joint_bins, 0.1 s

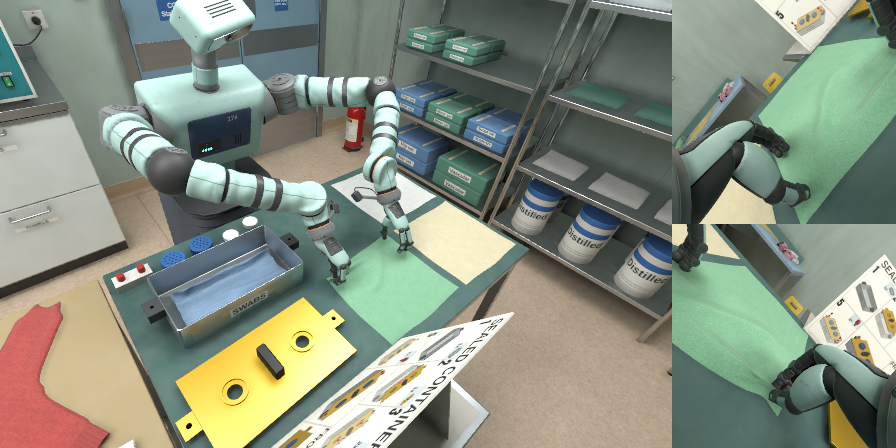R joints 109 27 -99 77 -136 71 -112, 630 25 856, 2 0 -100, 100 -2 2, 0, tips 13 32 104, 17 44 105, 3 44 105. L joints 100 66 -97 96 76 -56 84, 632 224 861, 0 0 -100, -100 1 0, 48, tips 13 -9 104, 18 -69 105, 4 -70 105. Torso joints 171. Base. Camera 1041 -383 1517, -55 52 -65, 65 76 6

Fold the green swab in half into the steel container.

128 128 128 128 128 128 128 0 128 128 128 128 128 128 128 128 128 128 129 128 130 127 127 130 151 128 128 128 128 128 128 128 128 128 128 128 128 128
